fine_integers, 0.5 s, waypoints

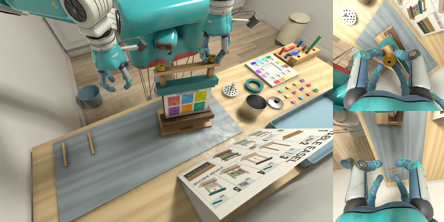R 407 -291 306, 0 0 -100, 59 -81 0, 40, tips 0 -27 123, 27 0 123, 0 27 123, -27 0 123. L 430 17 320, 19 -3 -98, 98 4 19, 37, tips 0 25 123, 25 0 123, 0 -26 123, -25 0 123. Base. Camera 772 -273 646, -52 19 -83, 37 93 -2
40701,-29095,30629,29815,9794,-7,3981,0,-2661,12293,2701,0,12310,0,2660,12331,-2675,0,12346,42953,1672,32050,20641,21405,1647,3698,0,2472,12286,2522,0,12329,0,-2565,12350,-2479,0,12305,0,0,0

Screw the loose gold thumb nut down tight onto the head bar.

40749,-29111,30604,29818,9795,-8,4027,0,-2678,12297,2679,0,12343,0,2693,12340,-2664,0,12351,42998,1680,31981,5693,28905,77,3652,0,2482,12285,2510,0,12334,0,-2553,12354,-2543,0,12303,3,0,-1
